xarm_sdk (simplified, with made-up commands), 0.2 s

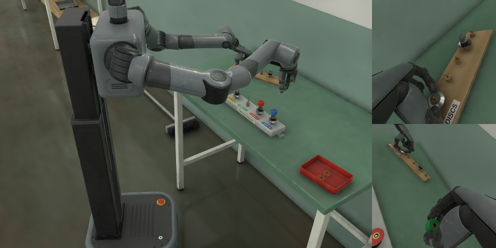R 690 26 158, 0 0 -100, 48 88 0, 19, tips 16 26 123, 25 62 125, 6 62 125, -14 43 56. L 619 482 18, 4 -9 -100, -96 -27 -1, 14, tips 17 -25 107, 26 -67 109, 6 -44 70, -13 -40 62. Base. Camera 234 -1314 946, 3 81 -58, 100 -5 -1
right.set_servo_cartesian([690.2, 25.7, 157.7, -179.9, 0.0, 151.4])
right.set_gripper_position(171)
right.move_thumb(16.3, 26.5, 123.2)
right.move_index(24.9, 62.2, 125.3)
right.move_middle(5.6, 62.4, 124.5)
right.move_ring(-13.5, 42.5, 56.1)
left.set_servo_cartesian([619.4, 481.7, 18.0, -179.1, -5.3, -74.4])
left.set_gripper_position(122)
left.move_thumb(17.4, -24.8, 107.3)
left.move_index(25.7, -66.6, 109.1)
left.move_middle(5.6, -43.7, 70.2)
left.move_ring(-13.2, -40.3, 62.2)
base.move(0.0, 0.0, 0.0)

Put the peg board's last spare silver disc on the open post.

right.set_servo_cartesian([690.6, 25.7, 157.4, -179.9, 0.0, 151.4])
right.set_gripper_position(42)
right.move_thumb(18.2, 39.5, 120.2)
right.move_index(23.9, 52.2, 122.2)
right.move_middle(5.6, 59.0, 123.7)
right.move_ring(-13.5, 42.6, 56.5)
left.set_servo_cartesian([619.7, 481.9, 17.4, -179.2, -5.3, -74.4])
left.set_gripper_position(0)
left.move_thumb(17.4, -26.8, 106.3)
left.move_index(25.7, -61.7, 107.5)
left.move_middle(5.6, -43.6, 67.8)
left.move_ring(-13.2, -40.2, 60.1)
